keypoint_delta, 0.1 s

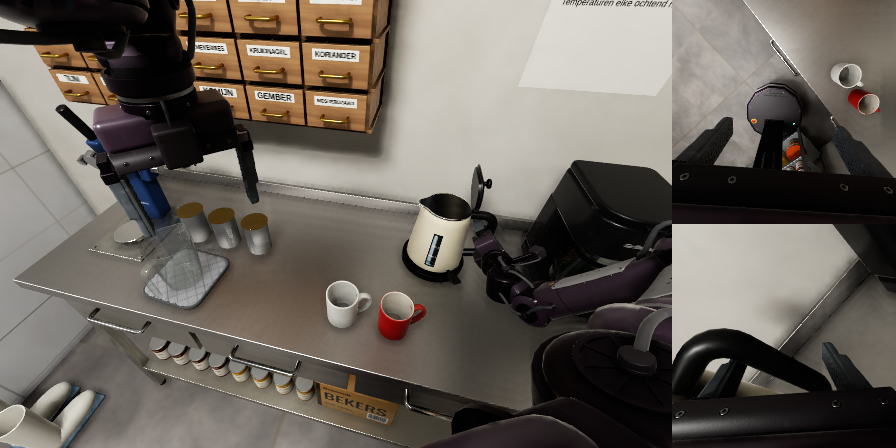R 418 561 586, 25 17 95, 64 71 -30, 82. L -159 216 272, 0 100 0, 86 0 51, 110. Camera 685, 0 67 75, 100 0 0

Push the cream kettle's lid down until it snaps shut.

R500500500514518492484484506 L500500500500500500500500500
